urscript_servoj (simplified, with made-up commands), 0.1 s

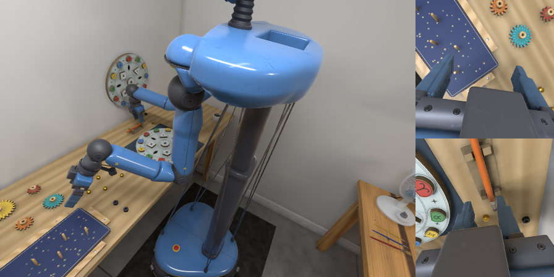R joints -13 32 64 -11 -97 -71, 617 -135 81, 3 -19 -98, 99 -12 5, 38. L joints 44 -7 133 -1 -94 1, 357 488 187, 36 38 -85, 72 -70 0, 94. Torso joints 774. Base. Camera -219 734 880, 29 -74 -61, -87 -46 15
right: servoj([-0.2282, 0.5631, 1.1177, -0.1971, -1.6968, -1.2457])
right: rq_move(153)
left: servoj([0.7667, -0.1293, 2.3150, -0.0182, -1.6350, 0.0235])
left: rq_move(0)
set_torso([0.774])
set_base([0.000, 0.000, 0.0000])

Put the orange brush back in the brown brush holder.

right: servoj([-0.1684, 0.4333, 1.4184, -0.2014, -1.8079, -1.0981])
right: rq_move(93)
left: servoj([0.7664, -0.1303, 2.3167, -0.0184, -1.6352, 0.0237])
set_base([0.000, 0.000, 0.0001])
